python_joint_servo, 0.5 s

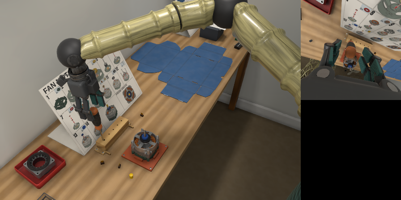R joints 102 39 71 89 -79 -86 -138, 809 -215 209, -10 -7 -99, 10 -99 6, 62. Torso joints 698. Camera 277 323 921, 36 -64 -68, -87 -50 0
arm.servo_j([1.785, 0.682, 1.237, 1.561, -1.375, -1.501, -2.406])
arm.gripper.move(0.062)
torso.move(0.698)

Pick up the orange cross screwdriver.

arm.servo_j([1.757, 0.685, 1.217, 1.569, -1.397, -1.460, -2.400])
arm.gripper.move(0.046)
